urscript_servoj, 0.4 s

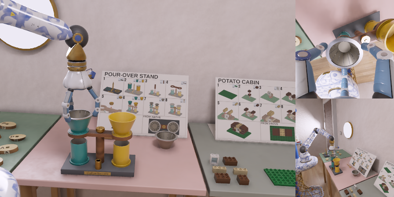R joints -34 44 -84 111 46 71 73, 422 -177 207, -1 0 -100, -76 -65 0, 94, tips 0 -57 147, 47 26 147, -47 26 147. Torso joints 541. Base. Camera -418 -408 537, 95 0 -30, 1 -100 5
servoj([-0.5911, 0.7620, -1.4604, 1.9403, 0.8086, 1.2337, 1.2670])
rq_move(87)
set_thumb([0.000, -0.057, 0.147])
set_index([0.047, 0.026, 0.147])
set_middle([-0.047, 0.026, 0.147])
set_torso([0.541])
set_base([0.000, 0.000, 0.0000])

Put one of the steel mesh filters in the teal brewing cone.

servoj([-0.5906, 0.7629, -1.4567, 1.9442, 0.8120, 1.2268, 1.2642])
rq_move(65)
set_thumb([0.000, -0.063, 0.147])
set_index([0.054, 0.030, 0.147])
set_middle([-0.054, 0.031, 0.147])
set_base([0.000, 0.000, -0.0001])
